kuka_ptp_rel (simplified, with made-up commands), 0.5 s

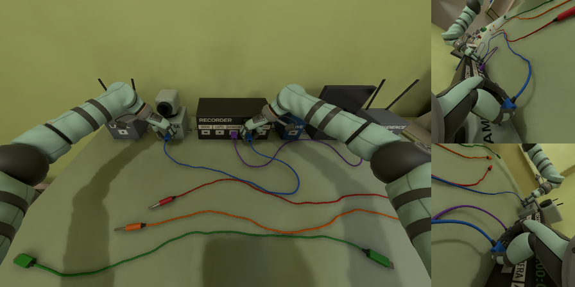R joints 85 49 -61 67 134 -80 -43, 632 -137 52, 15 0 -99, -3 100 -1, 18, tips 13 24 105, 17 55 105, 3 54 105. L joints 83 53 -58 62 140 -89 -49, 634 201 54, 14 1 -99, 7 100 2, 18, tips 14 -23 104, 18 -54 105, 3 -54 105. Torso joints 178. Base. Head 0 32. Camera 194 0 447, 72 0 -70, 0 -100 0

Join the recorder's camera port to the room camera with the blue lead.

R: PTP_REL {A1 0.61, A2 -1.18, A3 0.01, A4 -2.21, A5 0.66, A6 -1.40, A7 -0.91}
R: GRIP(3.3)
L: PTP_REL {A1 0.46, A2 -1.04, A3 0.06, A4 -2.24, A5 0.59, A6 -1.25, A7 -0.93}
L: GRIP(3.6)
L: SET_thumb({thumb_x -1.4, thumb_y 0.0, thumb_z -0.1})
